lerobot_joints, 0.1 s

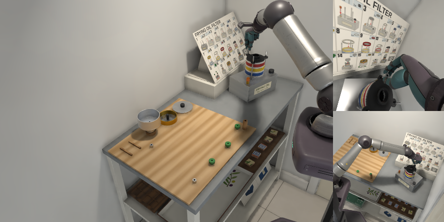R joints 41 59 -38 60 51 32 -26, 449 -620 1118, 3 -6 -100, 49 -87 7, 7, tips 16 34 124, 24 55 126, 6 55 126, -10 42 56, -22 42 51. Torso joints 835. Base. Camera 198 854 1769, 39 -71 -59, -90 -42 -8
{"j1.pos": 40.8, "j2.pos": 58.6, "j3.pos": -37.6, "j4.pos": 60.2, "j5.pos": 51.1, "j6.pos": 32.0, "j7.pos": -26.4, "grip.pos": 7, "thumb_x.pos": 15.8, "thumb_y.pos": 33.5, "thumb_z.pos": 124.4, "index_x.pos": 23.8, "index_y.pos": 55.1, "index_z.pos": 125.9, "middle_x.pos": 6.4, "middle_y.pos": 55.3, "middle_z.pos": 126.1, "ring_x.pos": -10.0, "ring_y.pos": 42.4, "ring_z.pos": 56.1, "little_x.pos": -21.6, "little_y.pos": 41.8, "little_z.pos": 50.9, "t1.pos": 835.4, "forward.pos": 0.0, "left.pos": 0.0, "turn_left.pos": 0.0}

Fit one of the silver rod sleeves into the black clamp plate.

{"j1.pos": 40.9, "j2.pos": 58.8, "j3.pos": -37.4, "j4.pos": 60.3, "j5.pos": 51.2, "j6.pos": 31.7, "j7.pos": -26.6, "grip.pos": 0, "thumb_x.pos": 19.1, "thumb_y.pos": 43.7, "thumb_z.pos": 121.3, "index_x.pos": 22.3, "index_y.pos": 47.0, "index_z.pos": 123.0, "middle_x.pos": 6.1, "middle_y.pos": 50.9, "middle_z.pos": 124.3, "ring_x.pos": -10.0, "ring_y.pos": 42.1, "ring_z.pos": 56.1, "little_x.pos": -21.2, "little_y.pos": 41.8, "little_z.pos": 50.9, "t1.pos": 835.3, "forward.pos": 0.0, "left.pos": 0.1, "turn_left.pos": 0.0}
